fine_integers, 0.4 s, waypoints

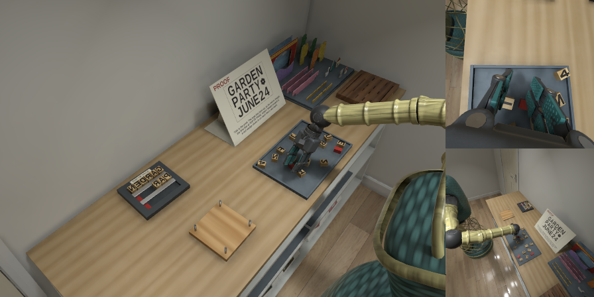R 614 -551 82, 9 42 -90, 98 -20 0, 38. Base. Camera 124 343 1149, 50 -50 -71, -70 -71 1
61368,-55087,8190,-21848,-17846,-4998,3818,0,0,0

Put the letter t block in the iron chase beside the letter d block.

59503,-57634,7026,-21999,-17710,-4922,3818,0,2,1
